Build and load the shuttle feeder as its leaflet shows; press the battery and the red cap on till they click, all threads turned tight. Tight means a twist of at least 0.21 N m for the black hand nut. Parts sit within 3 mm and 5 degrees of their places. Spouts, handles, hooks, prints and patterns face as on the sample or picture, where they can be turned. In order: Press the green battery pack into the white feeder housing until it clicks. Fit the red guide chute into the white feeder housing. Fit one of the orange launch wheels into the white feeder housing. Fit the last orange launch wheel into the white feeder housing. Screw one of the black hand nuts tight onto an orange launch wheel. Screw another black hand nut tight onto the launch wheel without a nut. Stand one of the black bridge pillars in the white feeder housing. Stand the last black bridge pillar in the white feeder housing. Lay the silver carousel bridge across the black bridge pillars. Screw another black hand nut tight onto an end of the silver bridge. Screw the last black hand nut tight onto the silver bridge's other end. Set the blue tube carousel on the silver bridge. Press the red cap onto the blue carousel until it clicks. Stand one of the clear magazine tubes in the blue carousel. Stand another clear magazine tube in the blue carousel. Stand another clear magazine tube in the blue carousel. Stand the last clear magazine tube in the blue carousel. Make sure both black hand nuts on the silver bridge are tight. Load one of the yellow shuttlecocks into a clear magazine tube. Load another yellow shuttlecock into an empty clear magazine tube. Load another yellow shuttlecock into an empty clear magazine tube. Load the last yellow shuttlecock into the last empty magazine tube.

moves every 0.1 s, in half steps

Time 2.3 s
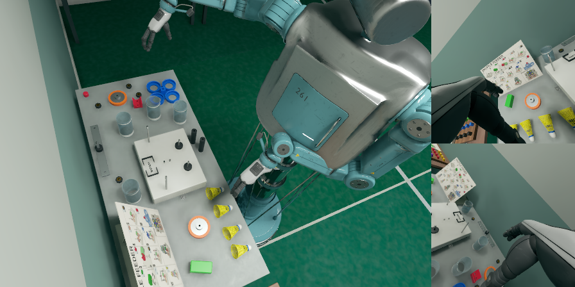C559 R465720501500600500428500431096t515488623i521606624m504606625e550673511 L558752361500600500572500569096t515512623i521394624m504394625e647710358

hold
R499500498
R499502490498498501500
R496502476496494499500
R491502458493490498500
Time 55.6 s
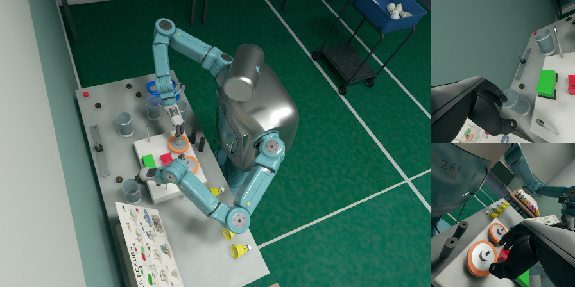C559 R489789442501600500540499408041t515518624i522575626m504575625e468730534 L466785371501600500599499485042t515482625i521425625m504425625e547764332

R458482555500538500500 L401506550500462500500
R459486557500538500500 L405514549498462501500
R459490557500538500500 L407526548499462503500
R457494558503538501500 L411538547499462503500
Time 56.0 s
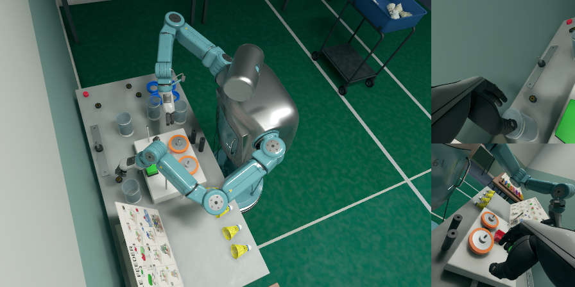C559 R479785454502600499512499401042t515518624i522575626m504575625e477733550 L446788382501600500599499513042t515482625i521425625m504425625e528763348

R457496558503538501500 L419556542498464501500
R457498558500538500500 L430572536498464501500
R457498558500538500500 L444588528501462502500
R455498559501538502500 L459600521500462500500e474514575
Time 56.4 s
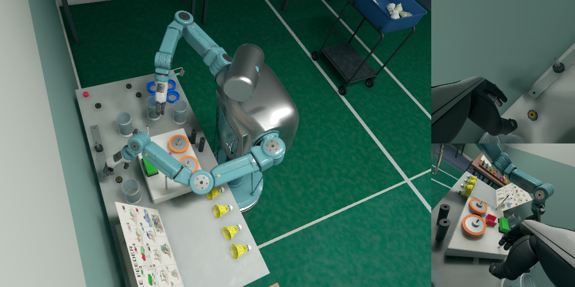C559 R470785467501600499484499401042t515518624i522575626m504575625e488739562 L430802390501600500592499539042t515482625i521425625m504425625e518765367

R457500558503536501500 L472604512500464500500e479504565
R457500558502536499500 L483596506498466501500e486498560
R457500558500538500500 L494578500499474503500e490506548
R457498558501538502500 L497556499501480502500e495510540
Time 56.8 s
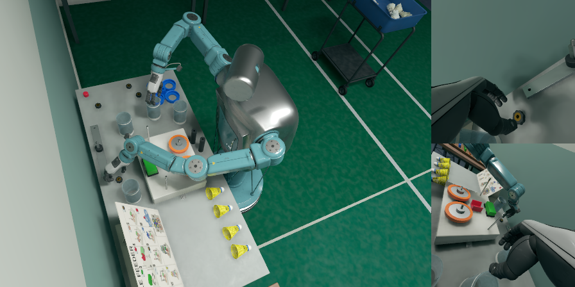C559 R460785480501600499457500410042t515518624i522575626m504575625e497744569 L426822392500600500580500560042t515482625i521425625m504425625e514765380

R457498558503538501500 L500530500
R457496558503538501500 L500510500
R458494555500536500500
R461494552500534500500
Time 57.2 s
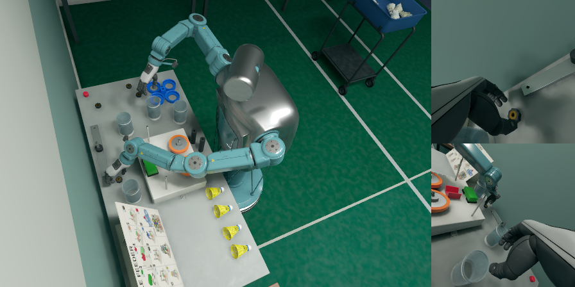C559 R451784492501600499433500425042t515518624i522575626m504575625e504747572 L426826392500600500577500563042t515482625i521425625m504425625e514766383

R468494541501528502500
R479494529503520501500e507508502
R490496514e502506499
Re500504500
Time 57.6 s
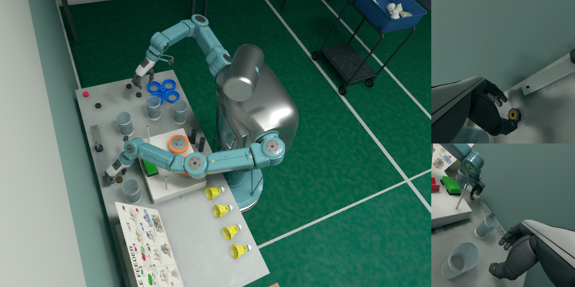C559 R446783499500600500423500437042t515518624i522575626m504575625e505749573 L426826392500600500577500563042t515482625i521425625m504425625e514767383

R500500500500500500500
hold
L500504500
L500518500
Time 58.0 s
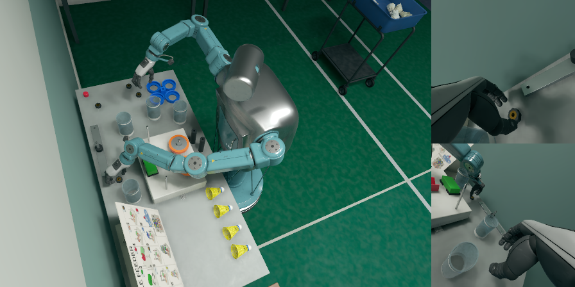C559 R446783499500600500423500437042t515518624i522575626m504575625e505749573 L426826392500600500577500563042t515482625i521425625m504425625e514767383

L500532500498498501500t500495500i500503500m500502500
L500534500t500493500i500505500m500505500
L501530502t500493500
L500518500t500494500i500505500m500505500
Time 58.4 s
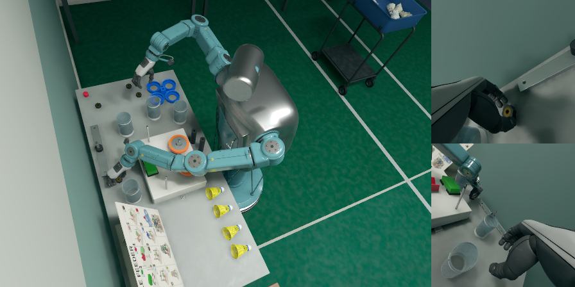C559 R446783499500600500423500437042t515518624i522575626m504575625e505749573 L426832392500600500577500564034t515477625i521428625m504428625e514769387

Lt500495500i500505500m500505500
Lt500495500i500505500m500505500
Lt500500499i501500500m500505500
Lt500496499i500502500m501500500
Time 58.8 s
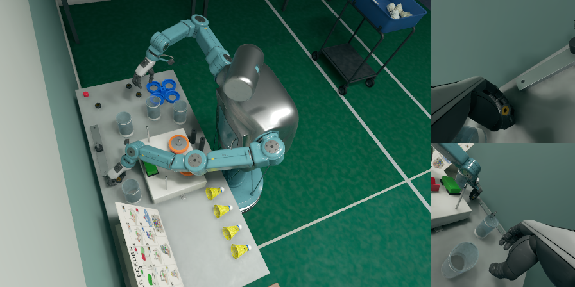C559 R446783499500600500423500437042t515518624i522575626m504575625e505749573 L426834392500600500577500564026t515474625i521432626m504433625e514770388

Lt500491497i500505498m501501499
L500498500t500488497i499507498
L500482500500504500500t501490498m500503499
L500460500500508500500
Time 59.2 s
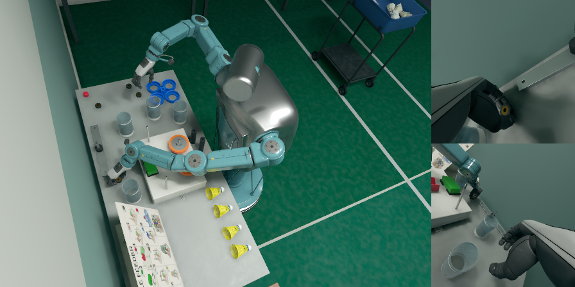C559 R446783499500600500423500437042t515518624i522575626m504575625e505749573 L426833392500600500577500564025t515472624i521432625m504432625e514769386

L507432502500518500500
L516412503500528500500t501490498e508462414
L532406506500534500500t501489497i500507498e515456405
L548408508501536497500t501488497i500508498m500504499e523460409
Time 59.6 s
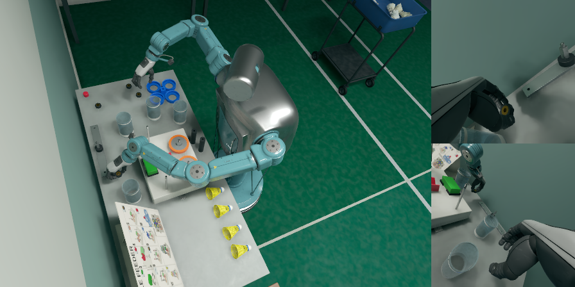C559 R446783499500600500423500437042t515518624i522575626m504575625e505749573 L429815393499600499588501548025t515472624i521432625m504432625e516763370

L564416511501538497500t501487497i500509498e531468415
L573422514499538498500e536470421
L582432515499538498500e539474426
L586440516501538497500e541478432
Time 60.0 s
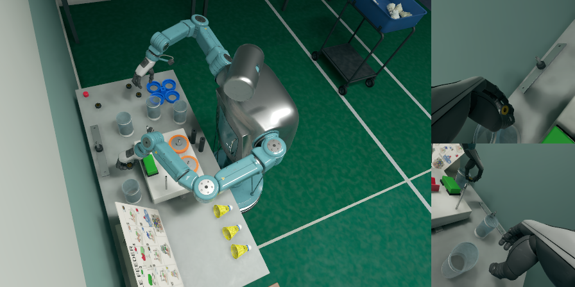C559 R446783499500600500423500437042t515518624i522575626m504575625e505749573 L445799396499600499597501522024t516472624i521433625m504432625e523756352

L592448518501538497500e544482440
L596452519501538497500e542482447
L596456519501538497500e544482450
L596458519501538497500
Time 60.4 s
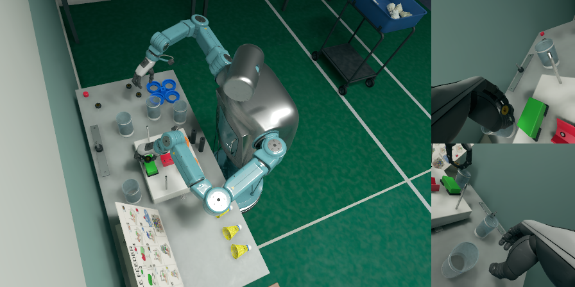C559 R446783499500600500423500437042t515518624i522575626m504575625e505749573 L465788400500600499600500494024t516472624i521433625m504432625e533752340

L599458520500538500500
L599458520500536500500
L596456519501536497500
L594456519501538496500
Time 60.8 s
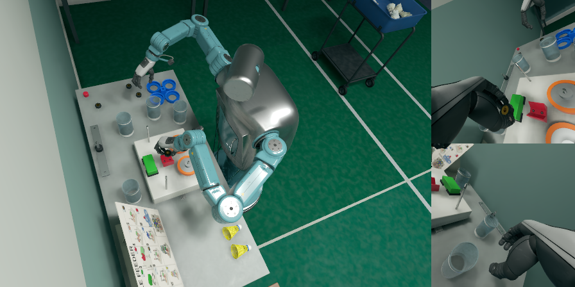C559 R446783499500600500423500437042t515518624i522575626m504575625e505749573 L486779404499600499595501468024t516472624i521433625m504433625e542749333

L592454518501538497500
L585452516501534497500e529470481
L564460513499528498500
L542470510499520498500
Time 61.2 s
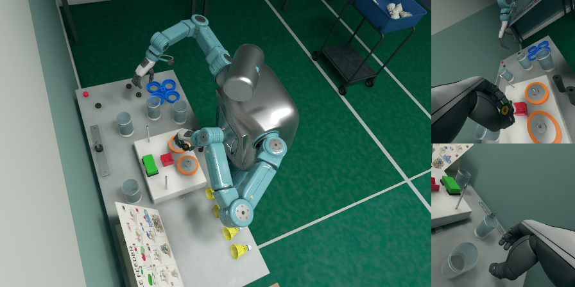C559 R446783499500600500423500437042t515518624i522575626m504575625e505749573 L503769407499600499584500446024t516472624i521433625m504433625e548744329

L521484505501510497500
L507494502
hold
hold
hold
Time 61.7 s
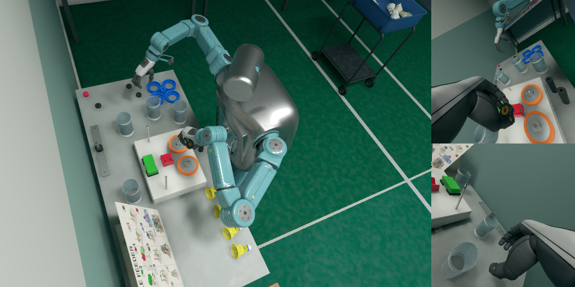C559 R446783499500600500423500437042t515518624i522575626m504575625e505749573 L506767408500600500581500442024t516472624i521433625m504433625e548743328

R500490500e503486501 L500492500e501498502
R502476499e505464502 L503476501e502492506
R503462501e506446504 L503462501499500503500e505480509
R503452501501500502500e505440502 L503452501e508470510
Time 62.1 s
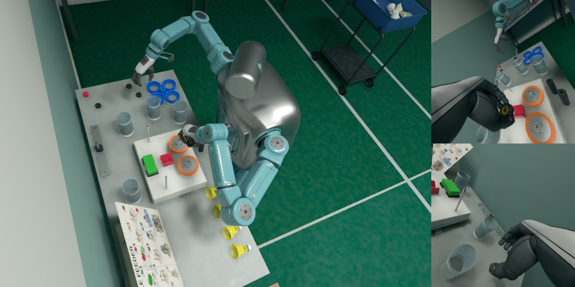C559 R447778499500600500423500436042t515518624i522575626m504575625e506742573 L506762408499600499581500442024t516472624i521433625m504433625e549740330

R500444500e503440501 L501444502e507464513
R500446500e503444501 L500448500e508464510
R500454500e503450501 L500452500e510464509
R500456500e502452499 L500454500e510464509
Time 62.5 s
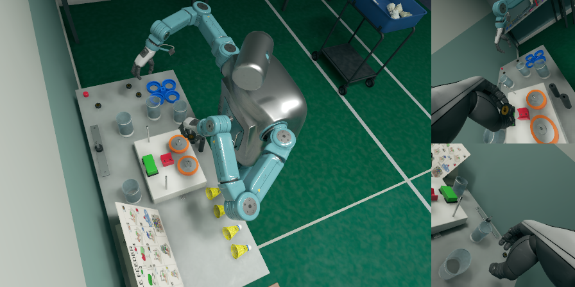C559 R447766499499600500423500436042t515518624i522575626m504575625e507730573 L506751408499600499581500442024t516472624i521433625m504433625e550732332

R498456501e502452499 L500456500t502488497m500505498e512464509
R498458501e502452499 L499458498e511464507
R499456498e500454500 L497458499e509466507
R499458498e499456498 L498458501e507468508
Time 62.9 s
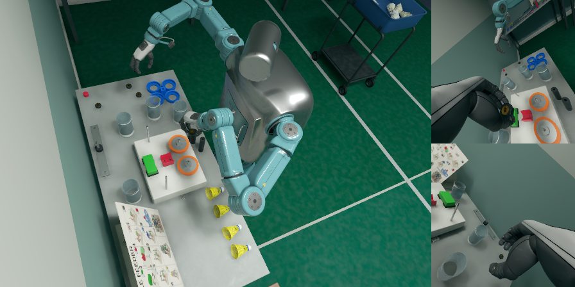C559 R447756499499600500423500436042t515518624i522575626m504575625e507720573 L506741408499600499581500442024t516472625i521433625m504433625e553724334

R498466501e502460499 L498464501e507472508
R498478501499500498500e502464499 L497476499t501489497i499507498m501503499e509480507
Re500482500 L497492499501500497500t500491498i499506499e506496506
Le501504502
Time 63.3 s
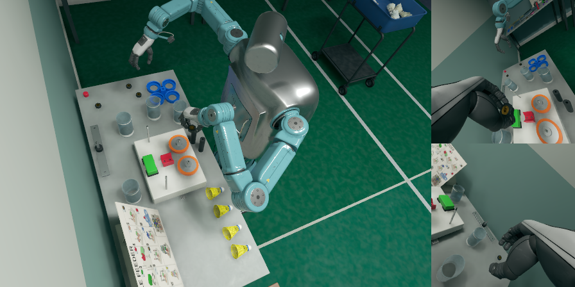C559 R446751499500600500423500436042t515518624i522575626m504575625e507712573 L506736408500600500581500442024t517472625i521432625m504433625e554720335

L500500500500500500500
Lt500491498
hold
L500502500
